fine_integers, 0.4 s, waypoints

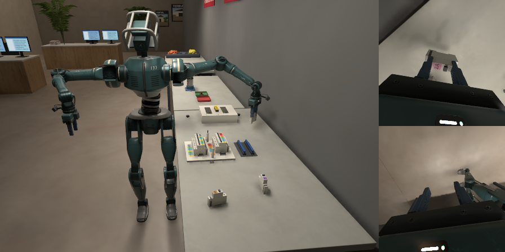R 330 -413 146, -1 -1 -100, -100 0 1, 58. L 75 751 105, 1 1 -100, 72 -70 0, 43. Base. Camera 1630 165 752, -90 7 -42, 8 100 0
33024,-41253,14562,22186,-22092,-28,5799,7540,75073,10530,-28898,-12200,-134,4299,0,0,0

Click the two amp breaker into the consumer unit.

33034,-41280,14547,22192,-22095,-33,5799,14341,69568,15801,-29751,-10073,-157,3221,-13,2,4
